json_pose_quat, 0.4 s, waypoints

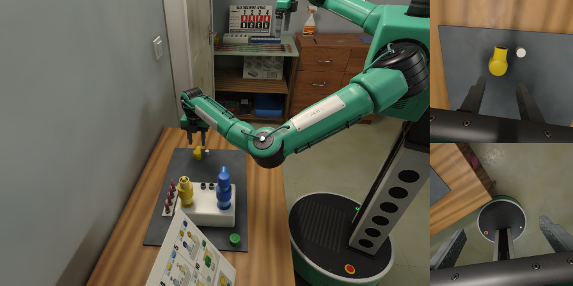R 495 -80 475, 0 0 -100, 0 -100 0, 110. L 684 346 106, -2 0 -100, -95 -30 1, 46. Base. Camera 197 1049 764, 39 -68 -62, -88 -48 -2
{"right": {"position": [0.495, -0.080, 0.475], "rotation": [0.001, 1.000, 0.000, -0.001], "gripper": 0.110}, "left": {"position": [0.684, 0.346, 0.106], "rotation": [0.004, 0.806, -0.592, -0.008], "gripper": 0.046}, "base": [0.000, 0.000, 0.000]}

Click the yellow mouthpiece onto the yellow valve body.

{"right": {"position": [0.494, -0.080, 0.475], "rotation": [0.001, 1.000, 0.000, 0.000]}, "left": {"position": [0.692, 0.340, 0.097], "rotation": [0.003, 0.807, -0.591, -0.001]}}
